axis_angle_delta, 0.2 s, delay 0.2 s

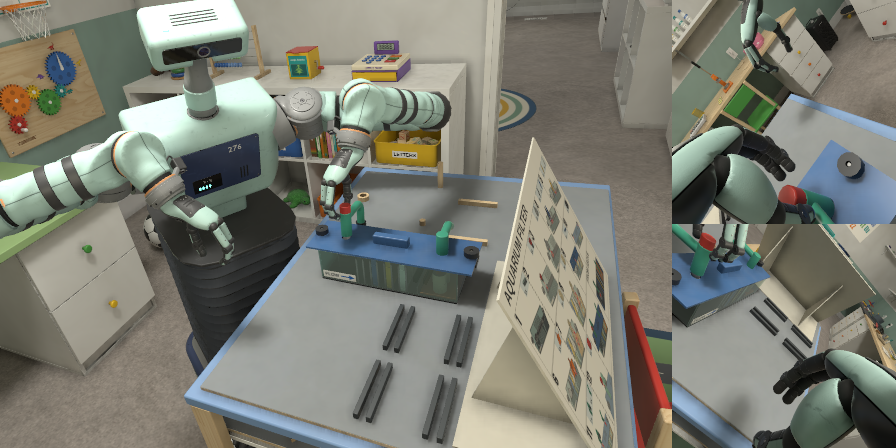R 461 -130 921, -1 -1 -100, 87 50 -1, 37, tips 12 14 104, 20 64 105, 5 64 105. L 463 123 910, 4 -1 -100, -42 91 -2, 34, tips 13 -16 105, 20 -62 105, 5 -63 105. Base. Camera 1160 -258 1364, -75 40 -52, 52 84 -11

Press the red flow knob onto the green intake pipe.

right position: 0.0 0.0 0.0; gripper: 3.7; thumb: 0.0 0.0 0.0; index: 0.0 0.0 0.0; middle: 0.0 0.1 0.0
left position: 0.2 0.7 1.9; rotation: -0.03 0.31 0.95 5.3; gripper: 3.3; thumb: 0.0 -0.1 0.0; index: 0.0 0.0 0.0; middle: 0.0 0.0 0.0
base: 0.0 0.0 0.0
